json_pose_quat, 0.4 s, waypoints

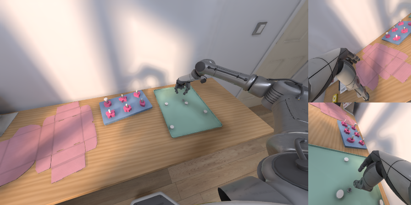R 679 -358 90, 0 0 -100, 54 84 0, 18, tips 15 27 134, 16 75 135, 7 47 80, -11 44 71. L 380 499 325, 0 0 -100, -100 0 0, 104, tips 9 10 133, 25 -112 135, 7 -113 135, -11 -113 131. Base. Head -15 44. Camera 132 -21 597, 69 -18 -70, -26 -97 0
{"right": {"position": [0.679, -0.358, 0.090], "rotation": [0.000, -0.281, -0.960, -0.002], "gripper": 0.018, "thumb": [0.015, 0.027, 0.134], "index": [0.016, 0.075, 0.135], "middle": [0.007, 0.047, 0.080], "ring": [-0.011, 0.044, 0.071]}, "left": {"position": [0.380, 0.499, 0.325], "rotation": [0.001, 0.707, -0.707, 0.000], "gripper": 0.104, "thumb": [0.009, 0.010, 0.133], "index": [0.025, -0.112, 0.135], "middle": [0.007, -0.113, 0.135], "ring": [-0.011, -0.113, 0.131]}, "base": [0.000, 0.000, 0.000], "head": [-0.259, 0.774]}

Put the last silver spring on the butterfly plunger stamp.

{"right": {"position": [0.679, -0.390, 0.053], "rotation": [0.002, -0.255, -0.967, 0.002], "thumb": [0.014, 0.026, 0.134], "index": [0.016, 0.074, 0.135], "middle": [0.006, 0.047, 0.080]}}
